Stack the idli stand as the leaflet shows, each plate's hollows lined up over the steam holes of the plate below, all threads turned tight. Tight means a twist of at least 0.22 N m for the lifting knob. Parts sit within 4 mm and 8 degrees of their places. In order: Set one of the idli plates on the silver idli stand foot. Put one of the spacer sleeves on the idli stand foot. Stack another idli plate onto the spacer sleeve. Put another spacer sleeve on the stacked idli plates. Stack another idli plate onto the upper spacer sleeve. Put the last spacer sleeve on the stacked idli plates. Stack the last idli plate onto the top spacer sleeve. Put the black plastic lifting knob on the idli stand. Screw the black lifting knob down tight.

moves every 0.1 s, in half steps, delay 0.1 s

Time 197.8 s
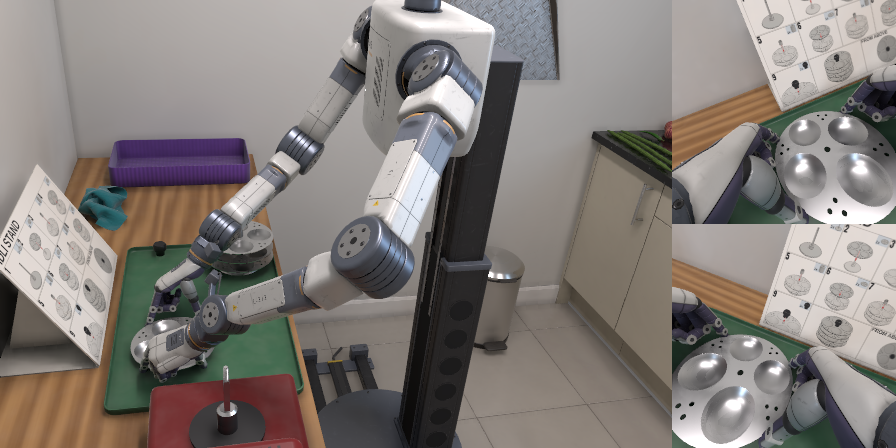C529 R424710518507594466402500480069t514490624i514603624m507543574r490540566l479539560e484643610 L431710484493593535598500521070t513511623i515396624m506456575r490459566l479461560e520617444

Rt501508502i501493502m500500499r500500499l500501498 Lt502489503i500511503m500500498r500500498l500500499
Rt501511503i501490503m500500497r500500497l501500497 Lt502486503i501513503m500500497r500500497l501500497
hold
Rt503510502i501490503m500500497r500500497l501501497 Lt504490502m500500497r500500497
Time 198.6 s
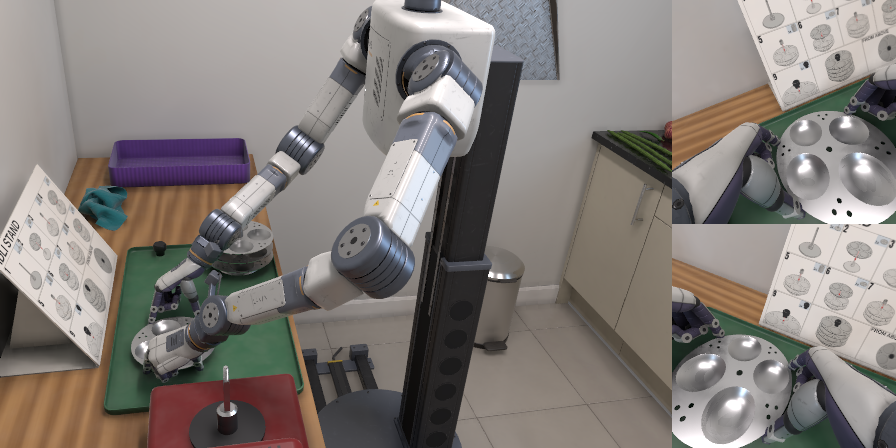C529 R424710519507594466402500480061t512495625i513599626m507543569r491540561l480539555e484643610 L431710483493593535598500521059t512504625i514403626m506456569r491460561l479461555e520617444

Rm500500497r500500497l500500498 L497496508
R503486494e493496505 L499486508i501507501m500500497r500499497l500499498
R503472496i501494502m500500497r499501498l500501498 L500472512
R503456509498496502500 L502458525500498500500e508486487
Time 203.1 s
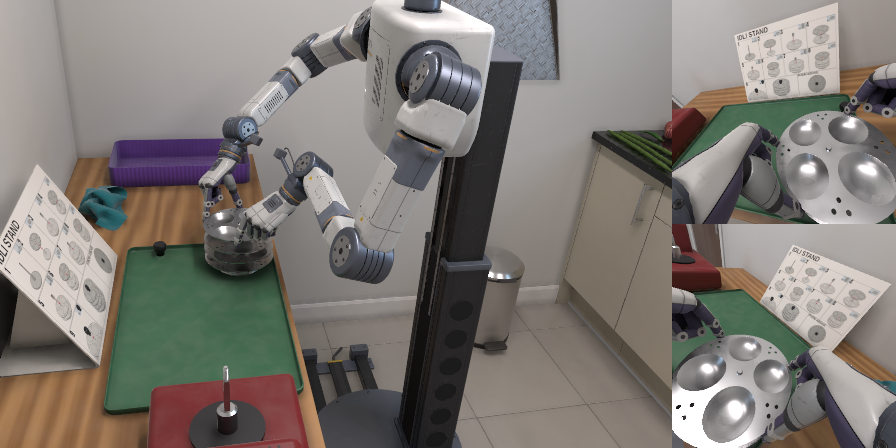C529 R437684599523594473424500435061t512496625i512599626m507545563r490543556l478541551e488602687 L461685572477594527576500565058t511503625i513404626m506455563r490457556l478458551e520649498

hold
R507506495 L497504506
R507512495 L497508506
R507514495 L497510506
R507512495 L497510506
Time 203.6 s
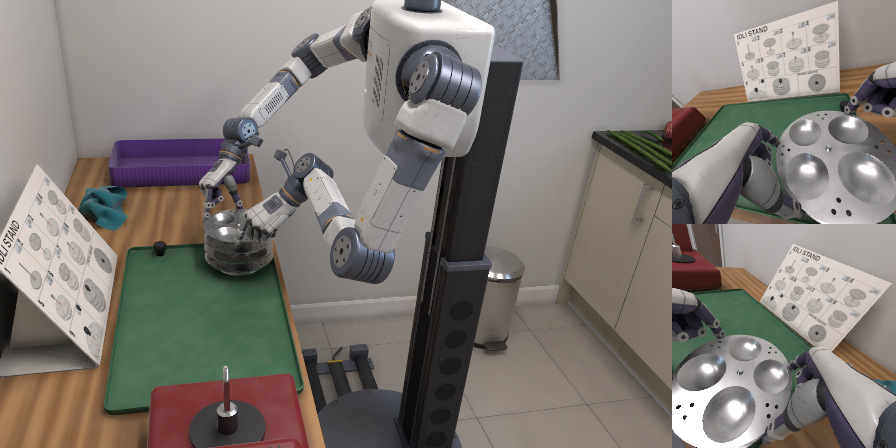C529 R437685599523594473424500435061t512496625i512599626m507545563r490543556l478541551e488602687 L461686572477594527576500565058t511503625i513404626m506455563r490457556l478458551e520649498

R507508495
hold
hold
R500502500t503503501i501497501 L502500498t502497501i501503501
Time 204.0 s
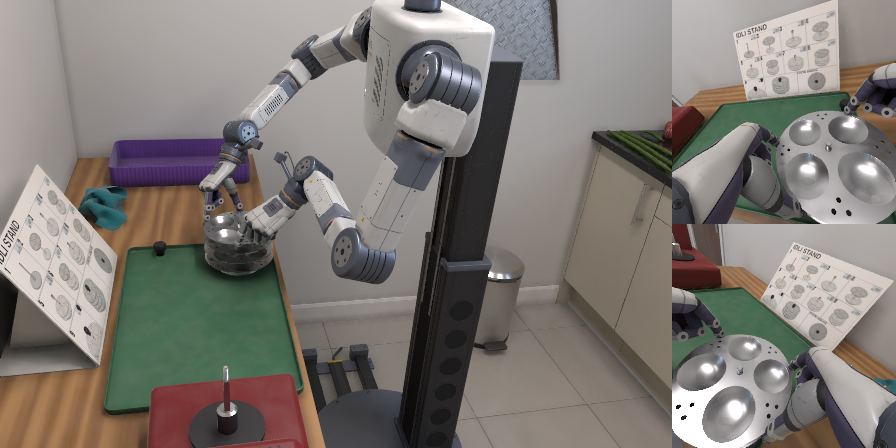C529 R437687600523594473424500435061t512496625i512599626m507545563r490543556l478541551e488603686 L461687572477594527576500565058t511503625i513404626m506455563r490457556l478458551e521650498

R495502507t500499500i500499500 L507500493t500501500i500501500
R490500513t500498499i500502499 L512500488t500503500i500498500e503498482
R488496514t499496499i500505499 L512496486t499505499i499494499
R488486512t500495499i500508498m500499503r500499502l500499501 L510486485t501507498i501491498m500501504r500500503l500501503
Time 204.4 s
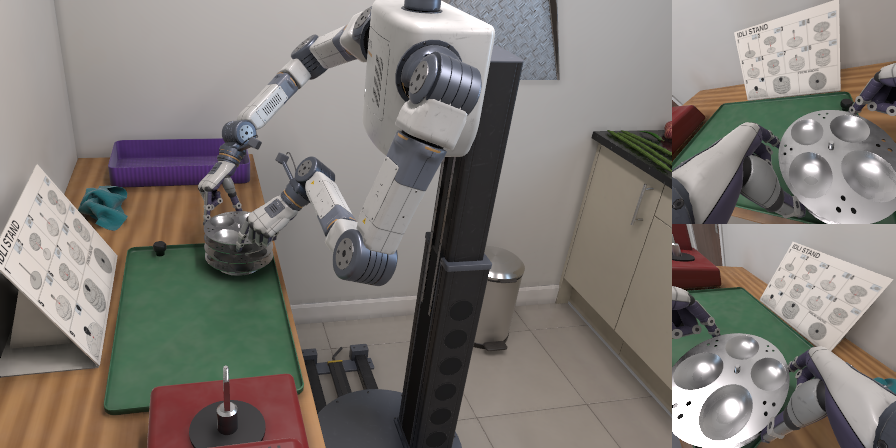C529 R436687601523593473424500435061t513494625i513595626m507545563r490543556l478541551e488603687 L463687570476593527576500565060t512505625i513403626m506455563r490457556l478458551e522649495

R492476511t501495499i501508498m500499506r500499504l500499503 L510476487t502506498i502493498m500501506r500501504
R495470509t502496499i502504499m500500507r500497505l501497504 L507472493t503505499r500502507l501502506
R495472505t502497499i502503499m500500506r500499506l501499506 L505474495m500500506l501501503
R497484504m500500505 L503484496m500500506r500500504l500500503
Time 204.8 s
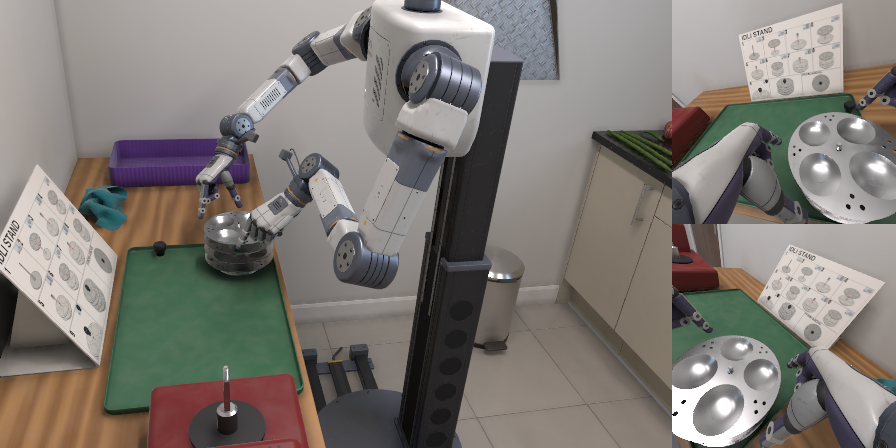C529 R434682603523593473424500435070t514489623i514604624m507544569r490540560l479539554e488600688 L464682568477593527576500565069t514512623i515399625m506456568r490459561l478460555e522649493

Rm500499504r500500504l500500502 Lt501500500r500500502l500500502
Rl500500502 L500500500r500500502
R500500500r500500502l500500502 Lm500500501
Rm500500501 Lr500500502l501500501
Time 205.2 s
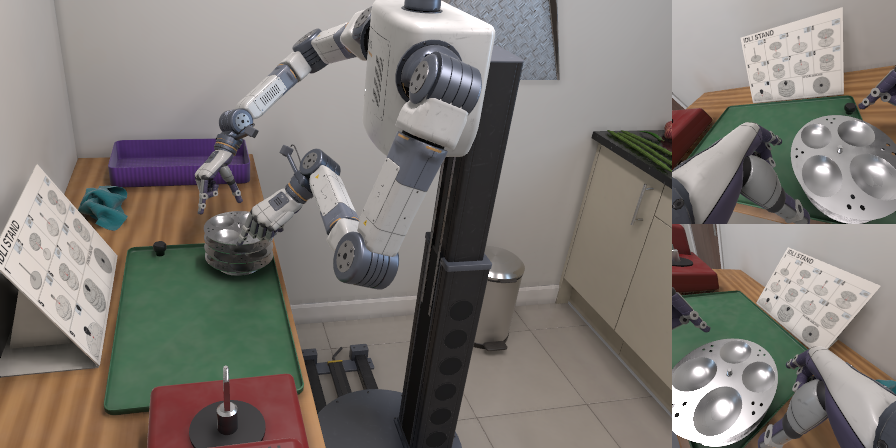C529 R434681604523593473424500435070t515488623i515602625m507543574r490540565l479539559e489599689 L464681568477593527576500565069t515512623i515399625m506456574r490459565l478460558e522649493

Rr500500501
hold
Ll500501501
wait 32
Li501496499
hold
hold
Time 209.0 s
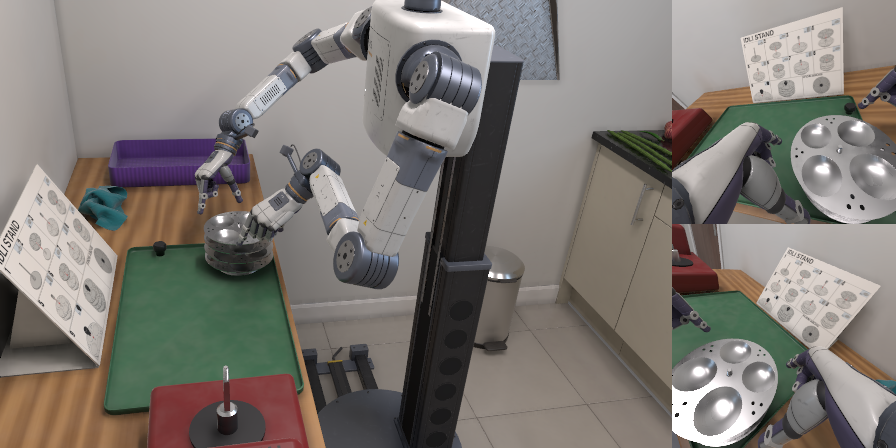C529 R434681604523593473424500435070t515488623i515603625m507543574r490540566l479539559e488599689 L464681568477593527576500565070t515512623i515398625m506456574r490459566l478461560e522649493

hold
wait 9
Ri502502499m499500505
Ri505502500m499503523
Ri507503500m498525544
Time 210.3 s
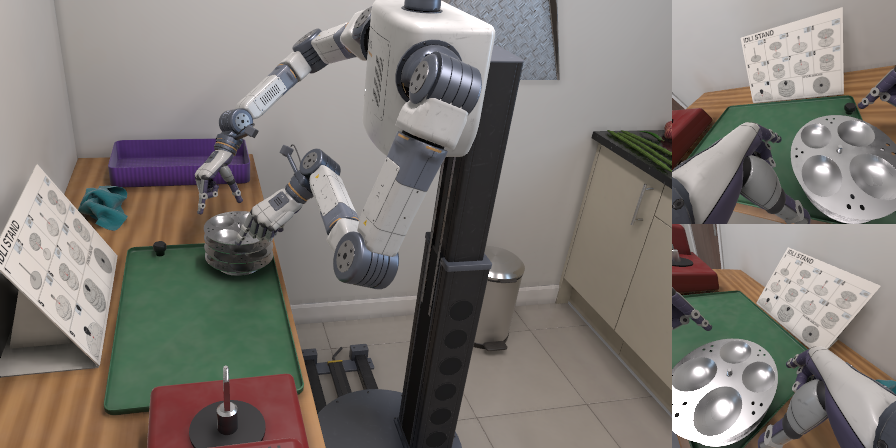C529 R434681604523593473424500435070t515488623i516603625m506543577r490540566l479539559e488599689 L464681568477593527576500565071t515512623i516394624m506456574r490459566l478461560e522649493

Ri507503499m500557544
Rm501559528
Rm502535508
Rm501516500
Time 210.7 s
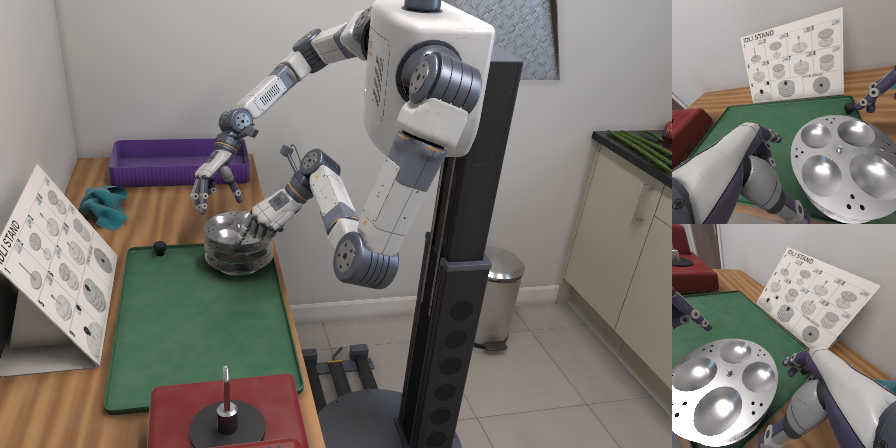C529 R434681604523593473424500435096t515488623i523602625m506597626r490540566l479539559e488599689 L464681568477593527576500565071t515512623i516394624m506456574r490459566l478461560e522649493

hold
Rt500504501i500501500m500498500 Lt500496501i500502501
R496492497t500517502i500491500m500489500 L500490498500502500500t500493501i499504501
R492482497502502502500 L499478496502504500500i499504501
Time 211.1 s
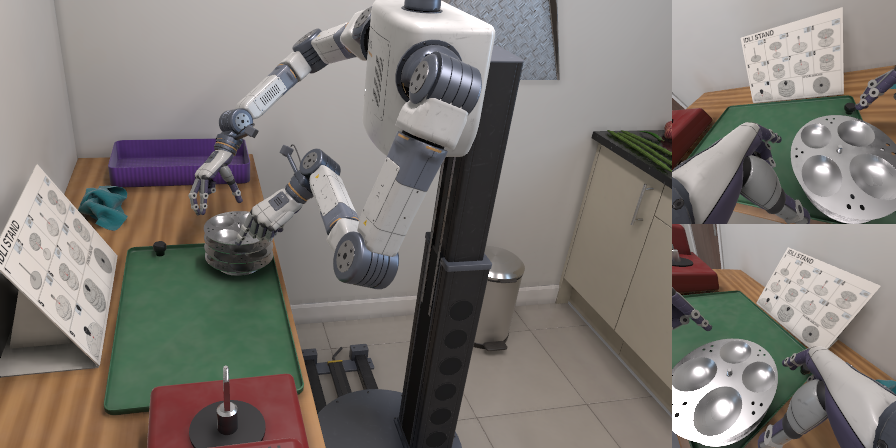C529 R434681604523593473424500435096t515490623i523602626m506603626r490540566l479539559e488599689 L465681568477593527576500565069t515510623i516395624m506456574r490459566l478461560e522649493

R473490490507504505500t500514500i500491499m500489499 L496478485508508503500i500505501
R450510482511506510500t500510499i500492499m500489499 L494490473511514508500e505486438
R428528471516508513500t500511500i500490500m500488500 L491500462517522511500e511478413
R416538467520510515500t500507500i500488500m500488500 L490504456519526511500i500501500e519468400
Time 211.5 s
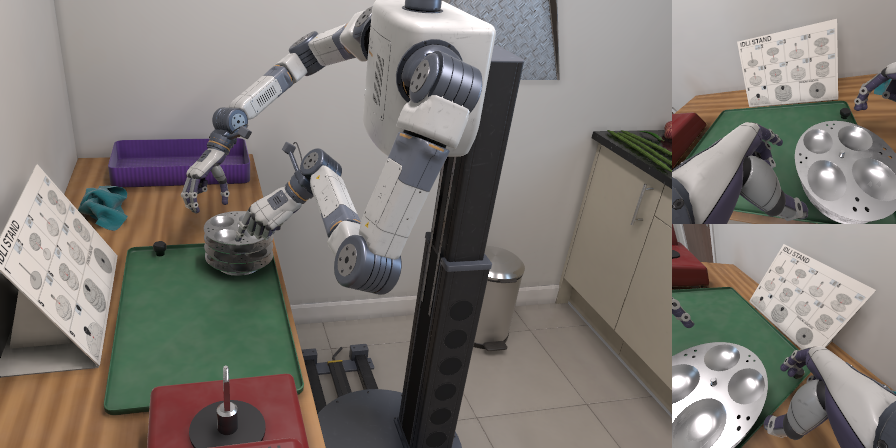C529 R427681601518596477422500437065t515508624i523588625m506588625r490540566l479539559e486601686 L464677564476591534581500559061t515505624i515401625m506456574r490459566l478461560e522648487

R410542466522510515500t500505500i501495500m500495500 L491504450521528511500e526462395
R412542469522510515500t500503500i500495500m500495500 L491502450523528511500e527454399
R418540469520510515500t500501500i500499500m500499500 L492502456521526511500
R429534473516510515500t500505500i500496500m500497500r500500498l500500499 L493502463517522509500
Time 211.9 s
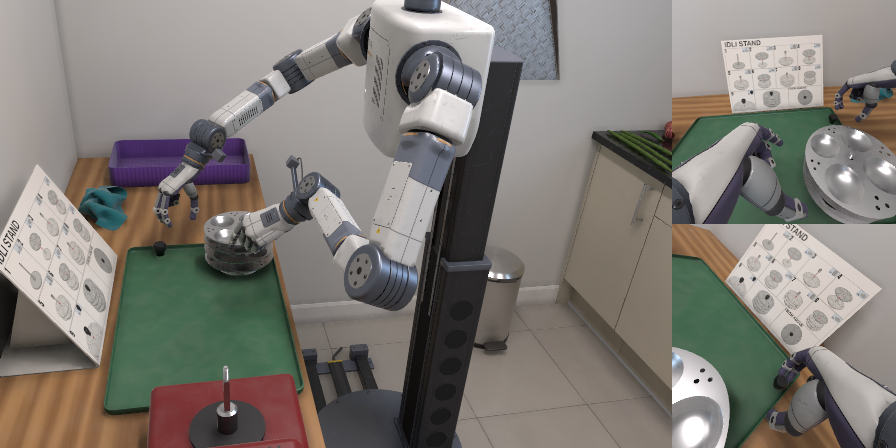C529 R408689595507599491418501443049t515515624i524580625m506579625r490540566l479539559e476611673 L462678555477583552591499541061t515505624i515402625m506456574r490459566l478461560e527640466

R446528482512508512500t500499500i500499500m501500500r499500500l501500500 L496504473513518506500
R463518488509506507500t500504500i500497500m500497500l500500499 L497502481509512505500
R481510495505502505500t500499500i500499500m501500500r500500501l500500501 L500500490506506503500
R492504499m500500501
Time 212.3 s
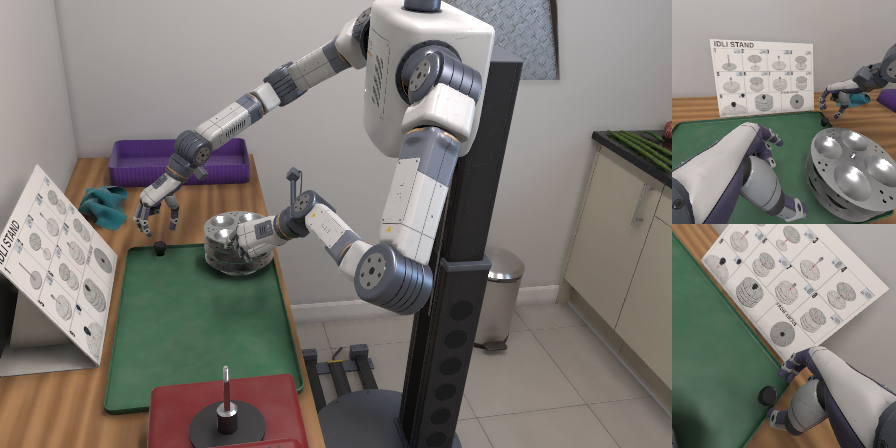C529 R398694592501600499415500447045t515517624i524577625m506577625r490540565l479539559e471617662 L461678550480577561595500531061t515505624i515402625m506456574r490459566l478461560e530633455

Ri500501500m500501500
R500500500
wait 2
R500510500
R500522500
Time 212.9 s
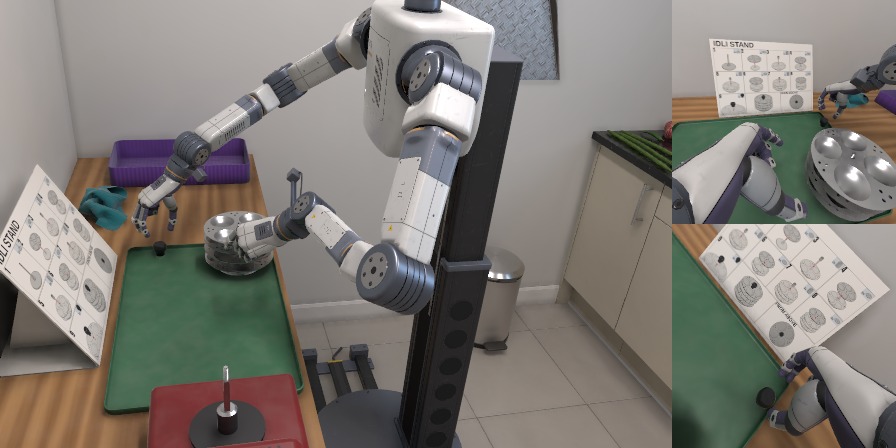C529 R397695592500600500415500447046t515516624i524577625m506577625r490540566l478539560e471617661 L461678550480577561595500531061t515505624i515402625m506456574r490459566l478461560e531633454

R498532500
R498536500
R498534500
R500526498
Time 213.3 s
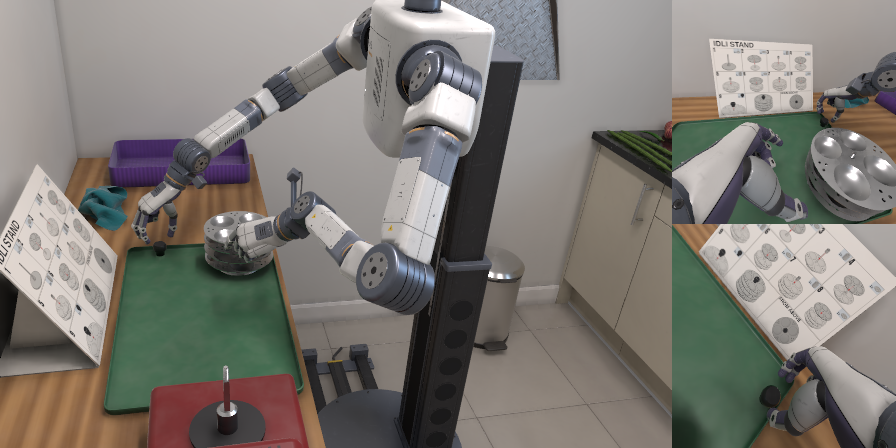C529 R397700592500600500415500447046t515516624i524577625m506577625r490540566l478539560e471619659 L461678550480577561595500531061t515505624i515402625m506456574r490459566l478461560e531633454

R500520500
R500518502
R500512500
hold
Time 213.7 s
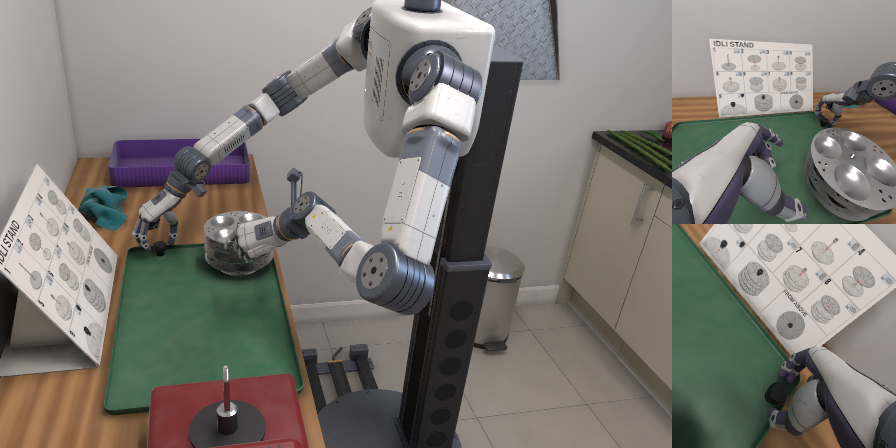C529 R397705592500600500415500447046t515516624i524577625m506577625r490540566l478539560e471621656 L461678550480577561595500531061t515505624i515402625m506456574r490459566l478461560e531633454

hold
hold
Rt500505500i500495500m500495500
hold
Rt500505500i500495500m500495500
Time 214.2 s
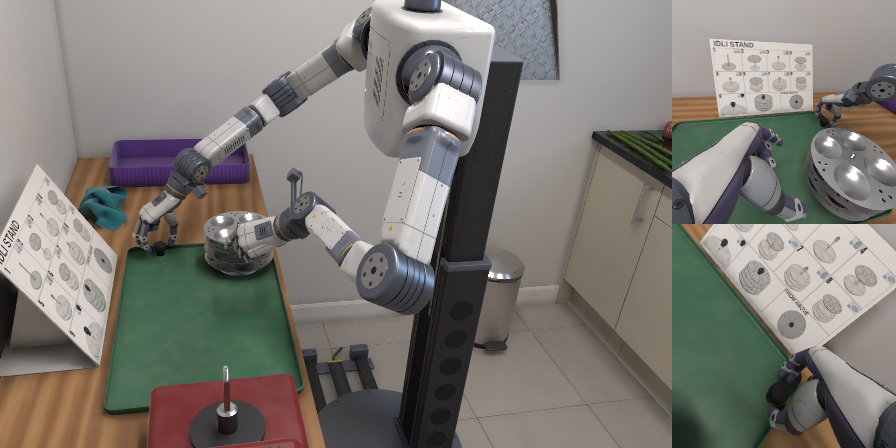C529 R397706592500600500415500447040t515519624i524574625m506574625r490540566l478539560e471622656 L461678550480577561595500531061t515505624i515402625m506456574r490459566l478461560e531633454

Rt500504500i500495500m500495500
Rt500504500i500495500m500495500
Rt500504500i500495500m500495500
Rt500504500i500495500m500495500
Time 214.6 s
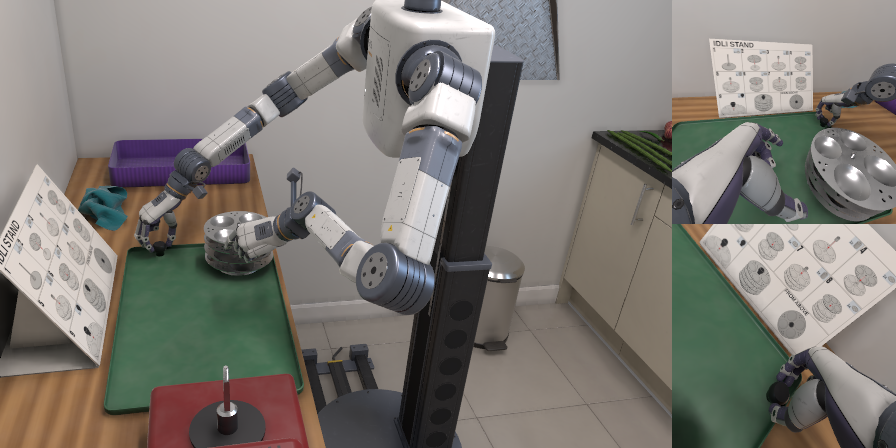C529 R397706592500600500415500447031t515523624i524569626m506569625r490540566l478539560e471622656 L461678550480577561595500531061t515505624i515402625m506456574r490459566l478461560e531633454

Rt500499500i500494500m500495500
Rt500505499i500498499m500499499
Rt501513497i499496498m500496498r500500498l501500498
Rt502522494i499494497m500494497r500500497
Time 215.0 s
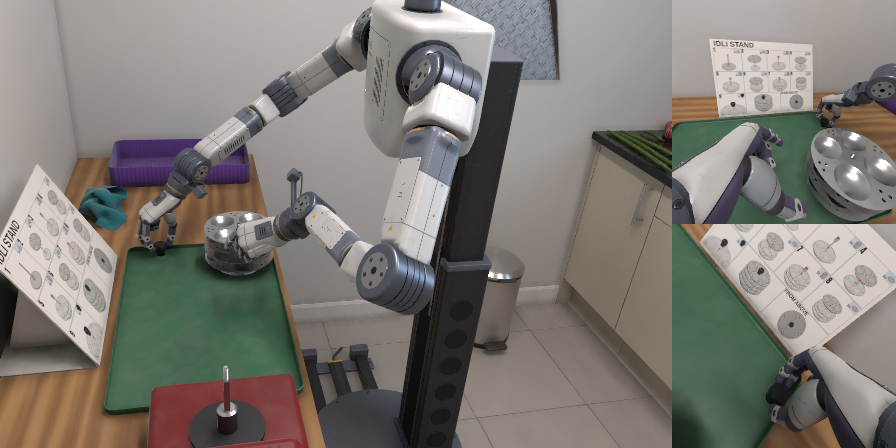C529 R397706592500600500415500447029t515523625i524566625m506566625r490540566l478539560e471622656 L461678550480577561595500531061t515505624i515402625m506456574r490459566l478461560e531633454

Rt502521494i499491498m500492497l501500497
Ri499490498m499491497r500500497l501500497
R500500500r500500497
Ri498489497l500500498
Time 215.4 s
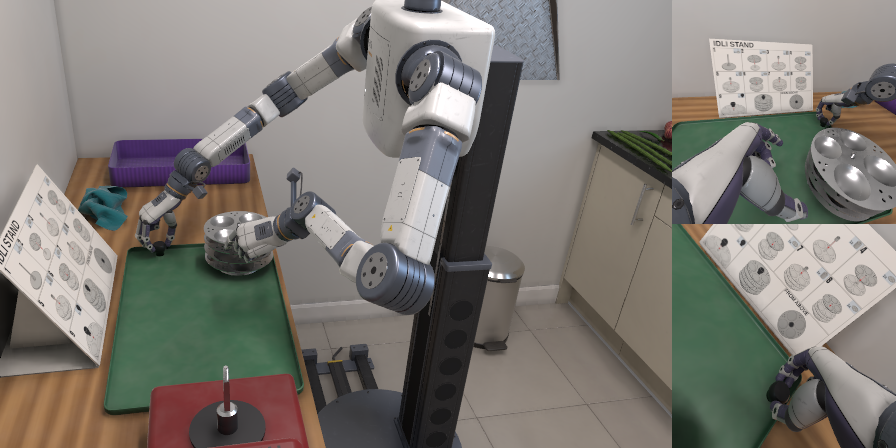C529 R397706592500600500415500447026t515526624i524567625m506567625r490540562l479539556e471622656 L461678550480577561595500531061t515505624i515402625m506456574r490459566l478461560e531633454

Rr500500497l500500498
hold
R500492500r500501497l500501498
R500480500
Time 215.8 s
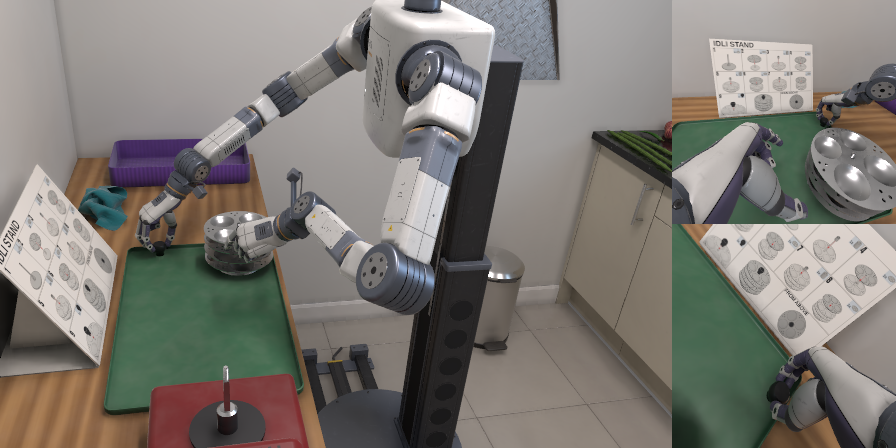C529 R397706592500600500415500447026t515526624i524567625m505566625r490540559l479539554e471622656 L461678550480577561595500531061t515505624i515402625m506456574r490459566l478461560e531633454

R506462501500496500500e495478521
R516448498500490500500r499501498l500501498e495468534
R531440499500480500500
R543442494500470500500
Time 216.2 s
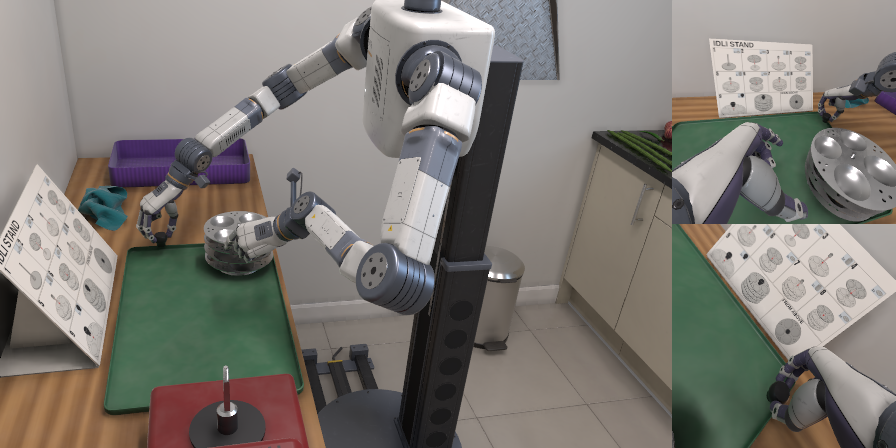C529 R399697591499600500418500443026t515526624i524567625m505566625r490541557l478541552e471618660 L461678550480577561595500531061t515505624i515402625m506456574r490459566l478461560e531633454

R549444495500466500500t501519495r500502499l500501499
R553444496500464498500
R553444496500464498500
R554444494500464498500
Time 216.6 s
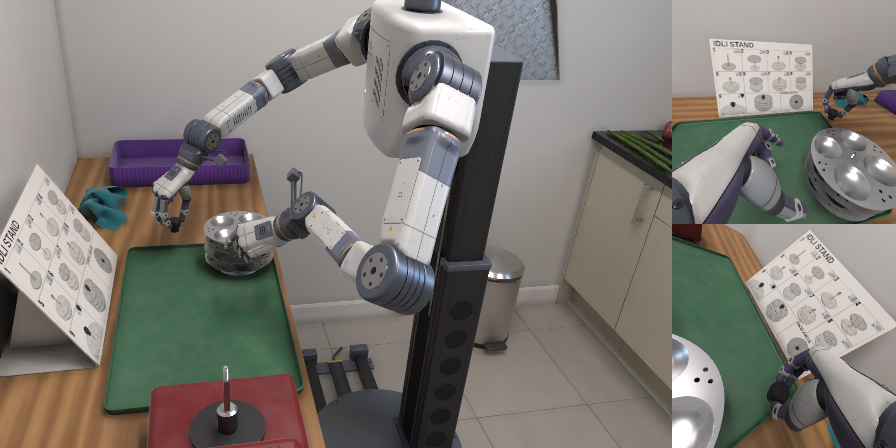C529 R409685590499600500434500425026t515526624i524567625m505566625r490543556l478542551e471609669 L461678550480577561595500531061t515505624i515402625m506456574r490459566l478461560e531633454

R554448494500464500500
R555450494500464500500
R559460495500464498500
R564470493500464498500
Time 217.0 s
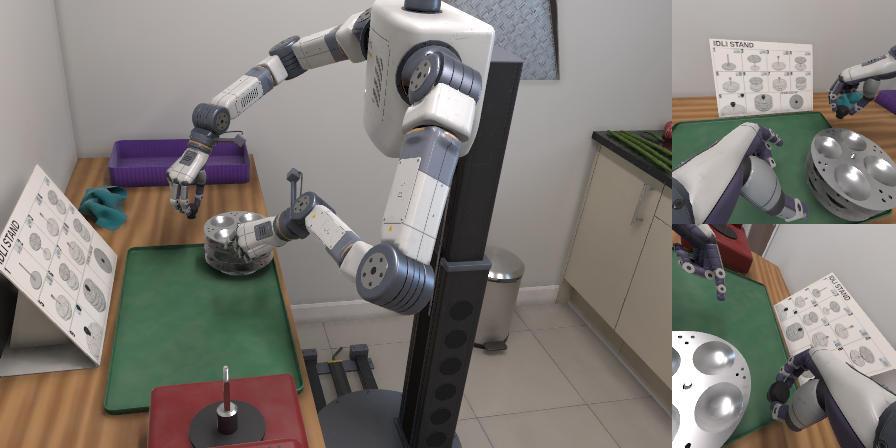C529 R421675589499600500455500410026t515526624i524567625m505566625r490543556l478542551e473602676 L461678550480577561595500531061t515505624i515402625m506456574r490459566l478461560e531633454

R566480492500464498500
R570488492500464498500
R572494493500466500500
R574500493500466500500e509494509
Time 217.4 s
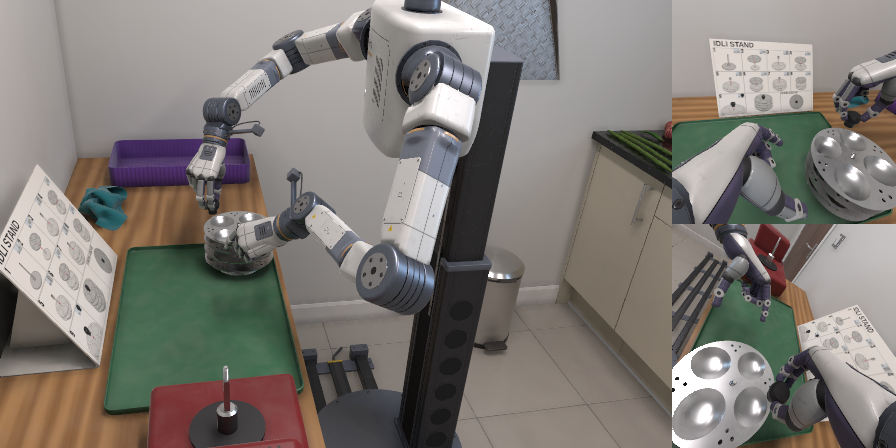C529 R435671587499600500480500402026t515526624i524567625m505566625r490543556l478542551e475599679 L461678550480577561595500531061t515505624i515402625m506456574r490459566l478461560e531633454

R566502494500470498500e505494507
R554502494498474498500e502496502
R537508495500482498500
R520518499500490500500
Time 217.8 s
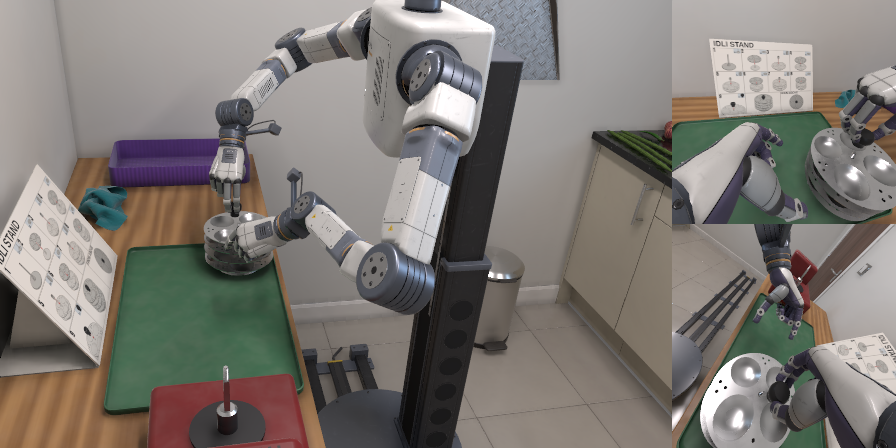C529 R448671586499600500500500400026t515526624i524567625m505566625r490543556l478542551e476598681 L461678550480577561595500531061t515505624i515402625m506456574r490459566l478461560e531633454

R508518499
R502510500
hold
hold
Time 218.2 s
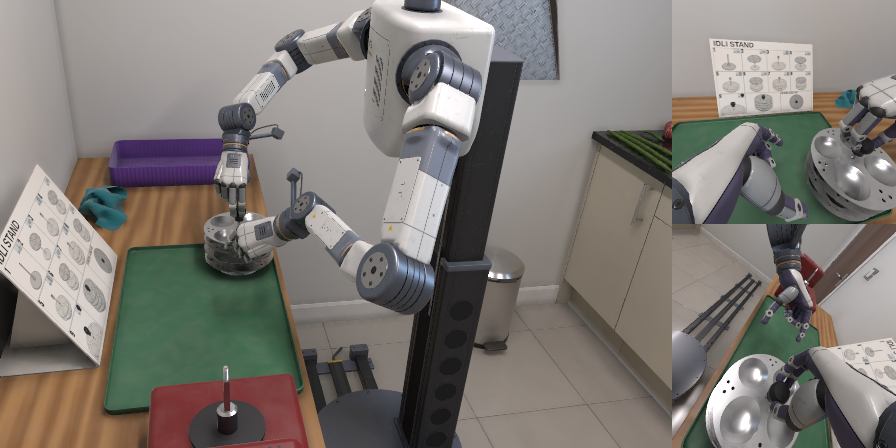C529 R449674586499600500503500400026t515526624i524567625m505566625r490543556l478542551e477599681 L461678550480577561595500531061t515505624i515402625m506456574r490459566l478461560e531633454

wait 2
R500502500
R498508498
R498512498
R498512498
R500510500
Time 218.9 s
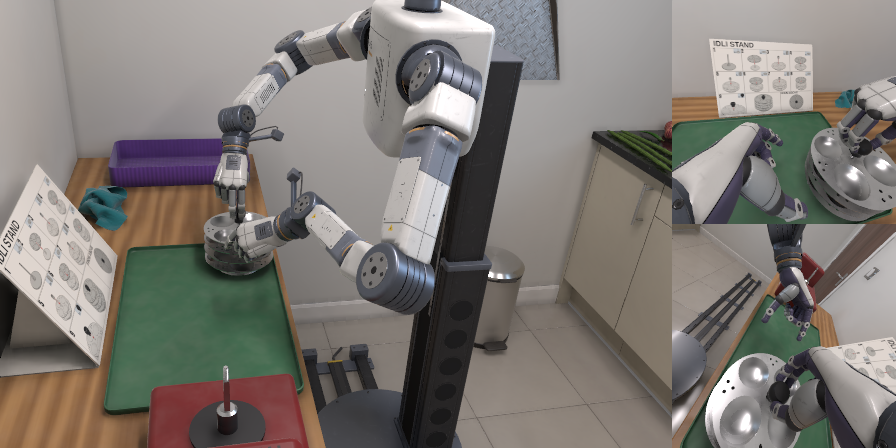C529 R449675586499600500503500400026t515526624i524567625m505566625r490543556l478542551e476600680 L461678550480577561595500531061t515505624i515402625m506456574r490459566l478461560e531633454

R500510500
R500512500
R500512500
R500508500
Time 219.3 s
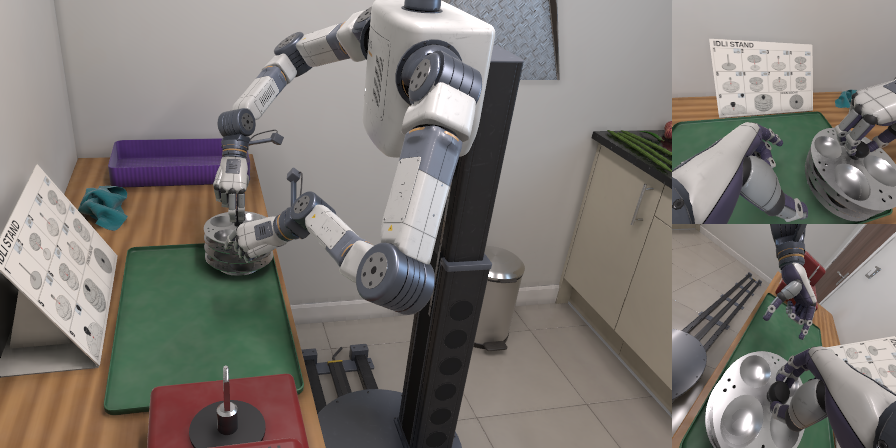C529 R449678585499600500503500400026t515525624i523566625m505566625r490543556l478542551e476601679 L461678550480577561595500531061t515505624i515402625m506456574r490459566l478461560e531633454

R500500500
hold
hold
hold
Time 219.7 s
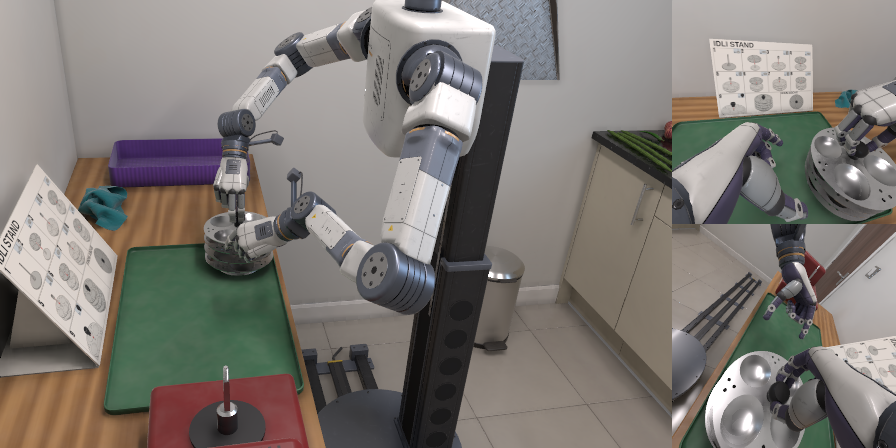C529 R449678585499600500503500400026t515525624i523566625m505566625r490543556l478542551e476601679 L461678550480577561595500531061t515505624i515402625m506456574r490459566l478461560e531633454

hold
hold
R500504502500504500500
R502506502500512500500
R502506502500534500500t502518495i499491497m501492497e521512511
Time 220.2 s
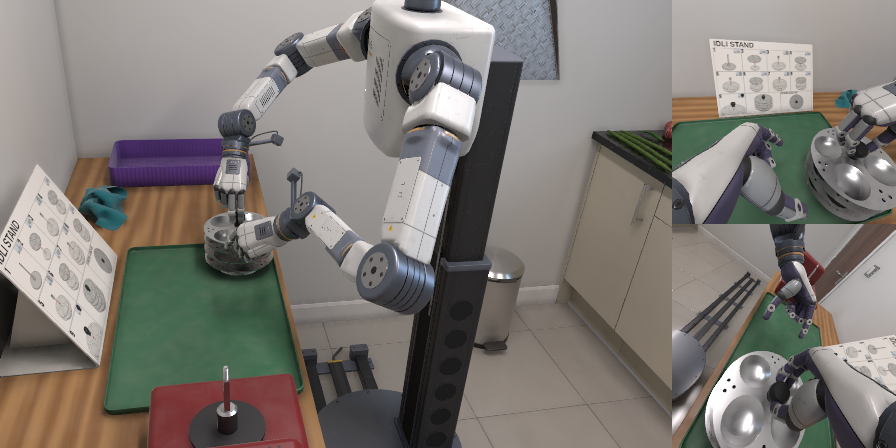C529 R449678586499600500501500400026t514525624i524566625m505566625r490543556l478542551e477601680 L461678550480577561595500531061t515505624i515402625m506456574r490459566l478461560e531633454

R502506502500558500500e540530516
R502506502500576498500t504517496e558552515
R502506502500584498500i498491498m500492498
R502506502500588500500
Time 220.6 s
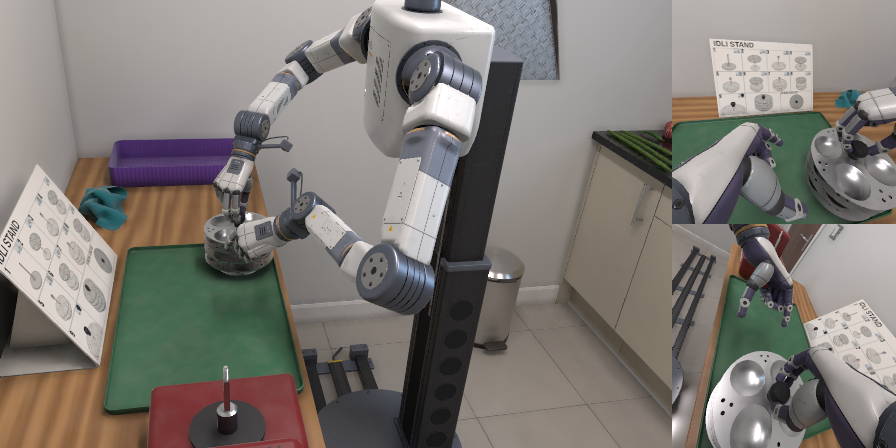C529 R449678586500600500459500409026t513526624i524566625m507567625r490543556l478542551e484606682 L461678550480577561595500531061t515505624i515402625m506456574r490459566l478461560e531633454

R502506502500592502500
R502506502500596500500
R500506502500596500500t504515497i499491498m500493498
R500504500502582500500t501507499i499496499m500497499
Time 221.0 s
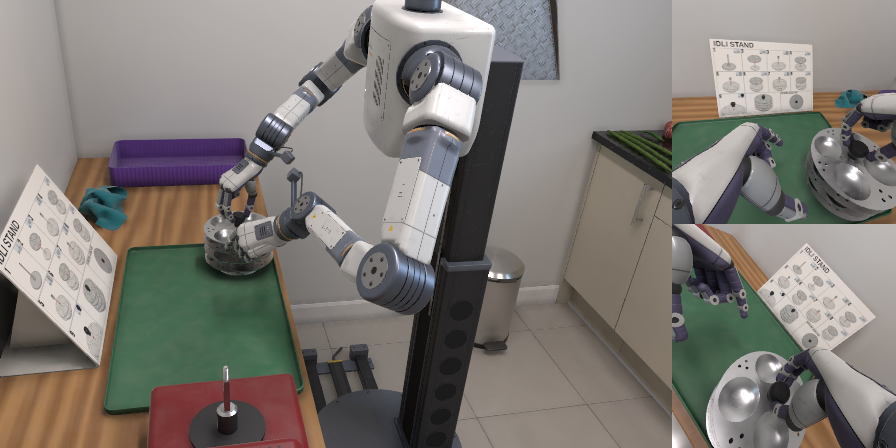C529 R449678586500600499412500452026t514526624i524567625m507567625r490543556l478542551e494620679 L461678550480577561595500531061t515505624i515402625m506456574r490459566l478461560e531633454

R502500500502560500500t499500500i500501500m500501500
R502500500500534500500t499498500i500503500m500503500
Rt500496500i500504500m500504500
Rt501494500i500505500m500506500r500499502l500499501
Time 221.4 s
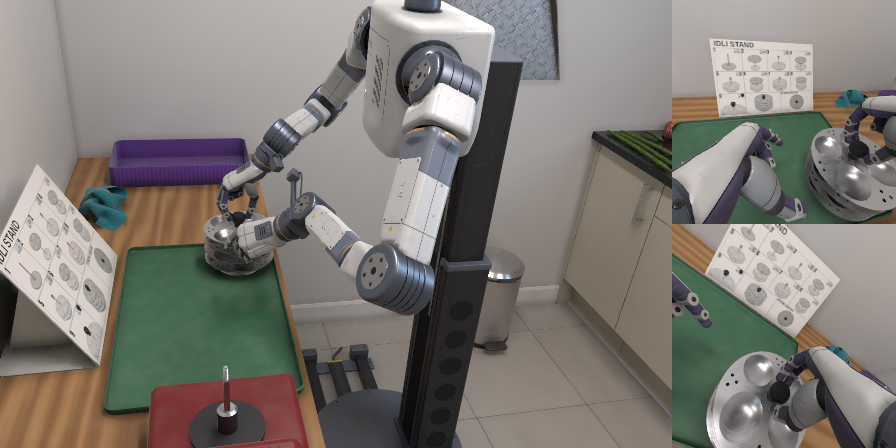C529 R449678586500600499401500486030t513524624i524569625m507569625r490543556l478542551e499632670 L461678550480577561595500531061t515505624i515402625m506456574r490459566l478461560e531633454

Rt501496500i500505500r500498506l501498505
Rt501498500i500503500r500499504l500498504
R498500500502492500500i500501500r500497505l501498504
R500500500502478500500m500499500r500498504l500499504
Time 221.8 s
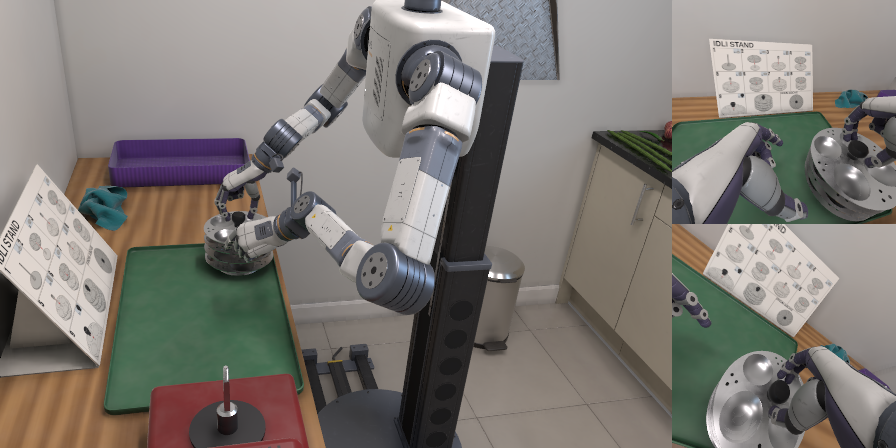C529 R449678586500600500401499486040t514520624i524574625m507574625r490541560l478540555e499632670 L461678550480577561595500531061t515505624i515402625m506456574r490459566l478461560e531633454

R500500500500450500500
R502500500500416498500
R500500502500398498500r500500502l501500502e457406558
R500500502498400500500
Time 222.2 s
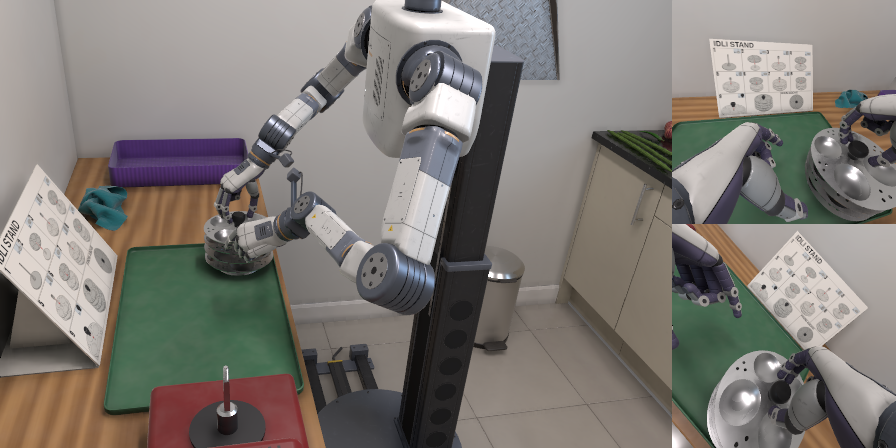C529 R450678586500600501417501445039t515520624i524574625m507573625r490539564l478539558e496624677 L461678550480577561595500531061t515505624i515402625m506456574r490459566l478461560e531633454

R498500502498406500500r500501501
R498498500498412500500r500501501
R498498500498416498500e434432494
R498500500500418498500e430438481
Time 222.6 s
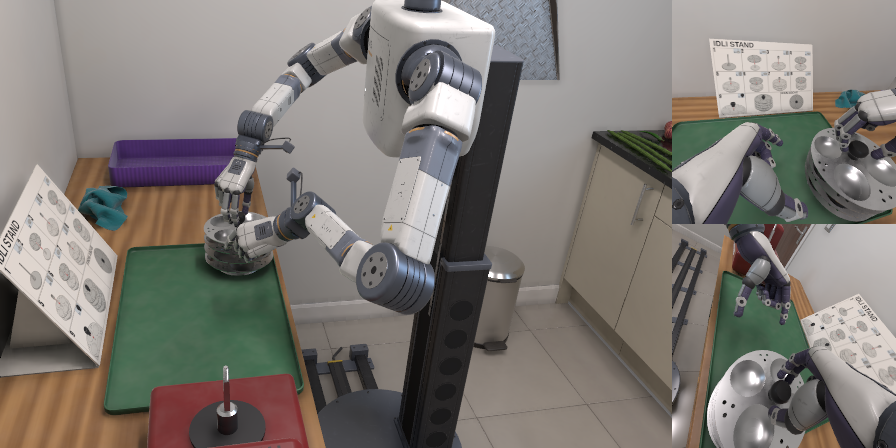C529 R450678586500600501475501403039t515520624i524574625m507573625r490540566l479539560e482605682 L461678550480577561595500531061t515505624i515402625m506456574r490459566l478461560e531633454

R496498501500420500500
R498498500498422500500
R500500500498416498500
R500498498500402498500
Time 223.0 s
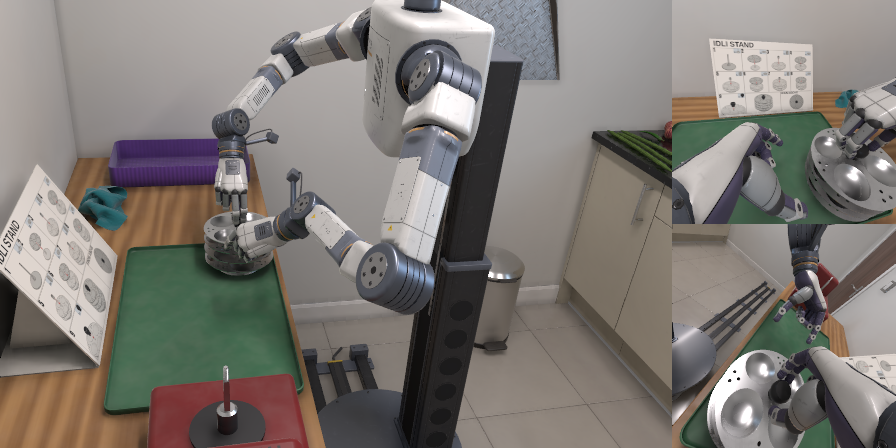C529 R449678586499600500524501403039t515520624i524574625m507573625r490540566l479539560e474600678 L461678550480577561595500531061t515505624i515402625m506456574r490459566l478461560e531633454

R500498498500390500500e442512427
R500500498500386500500
R500500498502384500500
R500500498502384500500e445500409
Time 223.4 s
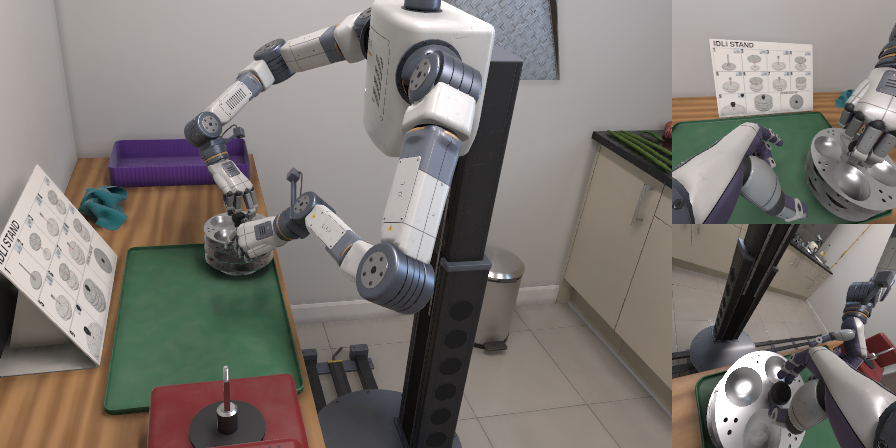C529 R449678586499600499590500457039t515520624i524574625m507573625r490540566l479539560e461603661 L461678550480577561595500531061t515505624i515402625m506456574r490459566l478461560e531633454

R500500500502384500500
R498500502502384500500
R500500502504386501500e467488422
R500500500504384501500
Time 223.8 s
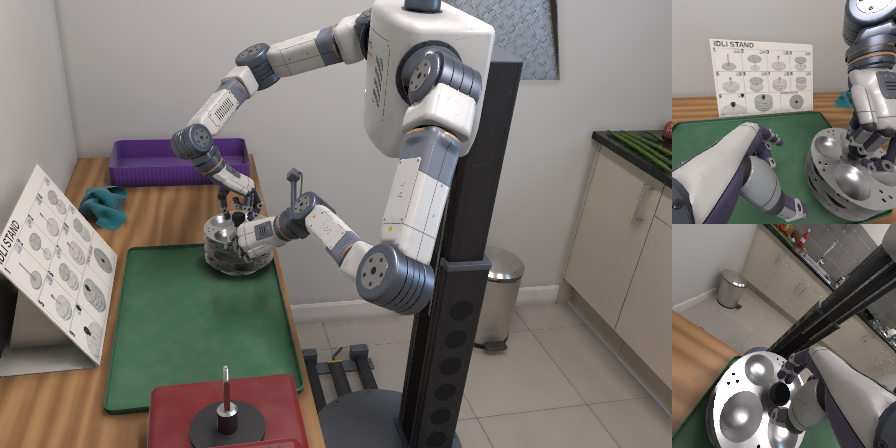C529 R449678586500600499596500527039t515520624i524574625m507573625r490540566l479539560e454602648 L461678550480577561595500531061t515505624i515402625m506456574r490459566l478461560e531633454

R500502500502390502500t500505500i500495500m500495500
R500502500502404502500e482482455
R498500500502428500500t500505500i500495500m500495500e483470467
R500500500502462500500t500499500i500495500m500495500e487472480
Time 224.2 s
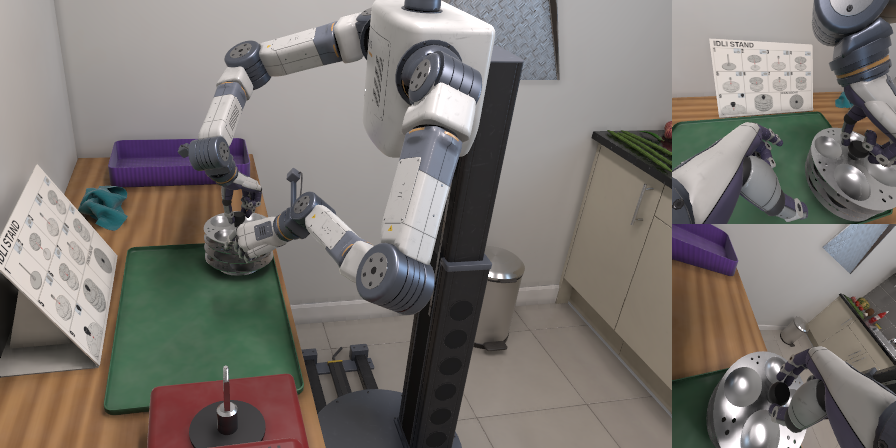C529 R449678586499600500553500585032t515522625i524570625m507569625r490540566l479539560e449599636 L461678550480577561595500531061t515505624i515402625m506456574r490459566l478461560e531633454

R500502500500488500500t500499500i500495500m500495500
R500504500i500495500m500495500
R500506500500514500500t500504499i500499499m499499499
R500504500500540500500t501511498i499496499m499496498r500500498l500500498e504508511
